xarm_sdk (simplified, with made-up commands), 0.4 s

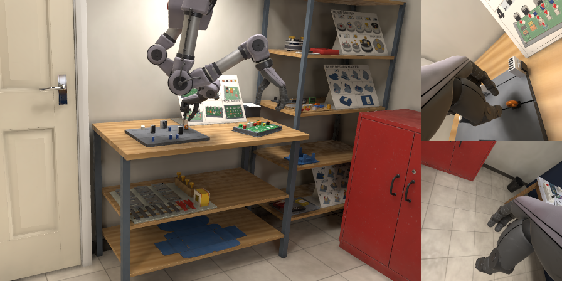R 313 -287 283, -21 -5 -98, 98 0 -21, 60, tips 15 9 125, 24 84 126, 5 84 125, -14 85 122, -36 84 110. L -16 305 80, -26 -15 -95, 77 -62 -11, 8, tips 15 -30 124, 22 -63 126, 5 -44 74, -11 -40 66, -27 -37 60. Base. Camera 81 -1819 564, 2 96 -27, 100 0 6
right.set_servo_cartesian([313.1, -287.5, 283.3, -168.0, 3.0, 90.6])
right.set_gripper_position(531)
right.move_thumb(15.3, 9.2, 124.6)
right.move_index(23.9, 84.2, 125.7)
right.move_middle(5.0, 84.2, 125.3)
right.move_ring(-14.2, 84.8, 121.7)
right.move_little(-35.9, 84.4, 109.5)
left.set_servo_cartesian([-15.6, 305.3, 80.3, -173.2, 16.4, 53.0])
left.set_gripper_position(69)
left.move_thumb(14.9, -30.3, 124.0)
left.move_index(21.8, -62.5, 125.8)
left.move_middle(5.0, -43.6, 73.8)
left.move_ring(-11.3, -40.1, 66.0)
left.move_little(-27.0, -37.3, 59.5)
base.move(0.0, 0.0, 0.0)

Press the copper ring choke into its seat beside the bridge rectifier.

right.set_servo_cartesian([313.3, -286.8, 283.4, -168.0, 3.0, 90.6])
right.set_gripper_position(533)
right.move_thumb(15.4, 8.8, 124.5)
right.move_index(24.0, 84.4, 125.7)
right.move_middle(5.0, 83.7, 125.3)
right.move_ring(-14.6, 85.5, 121.7)
right.move_little(-35.8, 84.3, 109.7)
left.set_servo_cartesian([-18.7, 308.0, 44.5, -173.7, 16.9, 51.9])
left.move_thumb(15.0, -30.3, 124.0)
left.move_index(21.6, -62.6, 125.8)
left.move_middle(5.0, -43.2, 73.4)
left.move_ring(-11.5, -40.0, 65.4)
left.move_little(-27.3, -37.3, 59.0)
base.move(0.0, -0.1, 0.0)
